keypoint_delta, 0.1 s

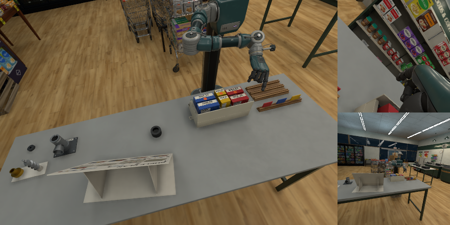R 384 610 635, -20 91 -35, 19 -32 -93, 71, tips 15 -12 123, 15 106 123, 6 43 77, -10 40 66, -22 39 59. Base. Camera 1603, -9 78 62, 99 11 0

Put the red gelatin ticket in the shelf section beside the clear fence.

R500500500499501504501499496t500500500i500500500m500501498r500501500l500500500 B500500500
